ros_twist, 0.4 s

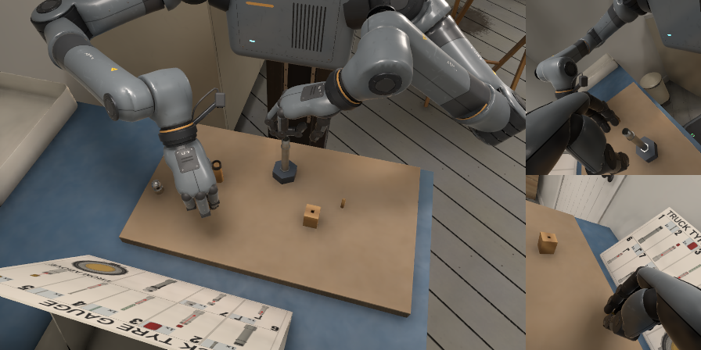R 507 -56 91, 2 1 -100, 82 58 2, 2, tips 17 36 123, 24 53 125, 6 56 125, -13 41 59. L 369 85 183, -1 -6 -100, -3 100 -6, 44, tips 17 -17 124, 26 -77 125, 6 -77 125, -13 -40 67. Camera 851 171 726, -55 -18 -81, -28 96 -3

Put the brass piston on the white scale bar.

right_twist: {linear: {x: -0.092, y: 0.075, z: 0.077}, angular: {x: 0.00, y: 0.00, z: 0.14}}
right_gripper: {position: 0.000}
right_thumb: {thumb_x: 0.000, thumb_y: 0.000, thumb_z: 0.000}
right_index: {index_x: 0.000, index_y: 0.000, index_z: 0.000}
right_middle: {middle_x: 0.000, middle_y: 0.000, middle_z: 0.000}
right_ring: {ring_x: 0.000, ring_y: 0.000, ring_z: 0.000}
left_twist: {linear: {x: 0.033, y: 0.084, z: 0.025}, angular: {x: 0.01, y: -0.01, z: 0.43}}
left_gripper: {position: 0.045}
left_thumb: {thumb_x: 0.000, thumb_y: 0.000, thumb_z: 0.000}
left_index: {index_x: 0.000, index_y: 0.000, index_z: 0.000}
left_middle: {middle_x: 0.000, middle_y: 0.000, middle_z: 0.000}
left_ring: {ring_x: 0.000, ring_y: 0.000, ring_z: 0.000}
